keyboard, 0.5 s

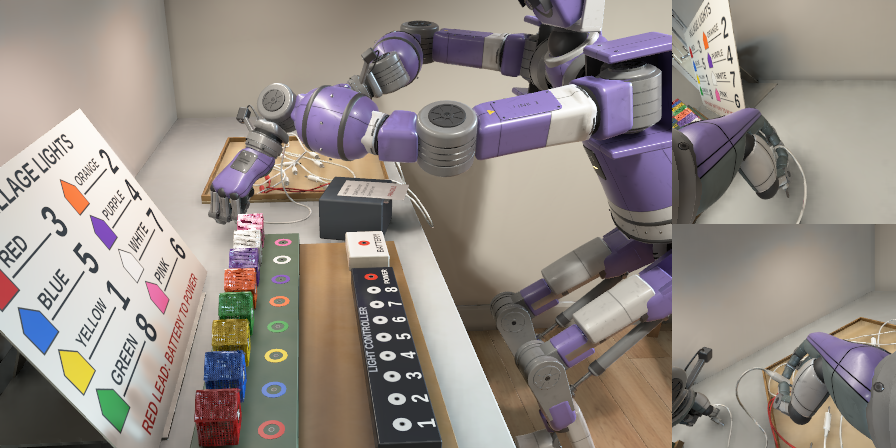R -73 340 1240, -45 57 -69, -84 0 55, 0, tips 18 36 106, 19 55 107, 7 45 63, -10 43 56. L -193 444 1019, -15 99 9, 53 0 85, 0, tips 17 -40 105, 20 -48 107, 6 -45 62, -10 -43 55. Base. Camera 465, -1 40 92, 100 1 0

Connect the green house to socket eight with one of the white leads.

R> f1 w1 L> f1 s1
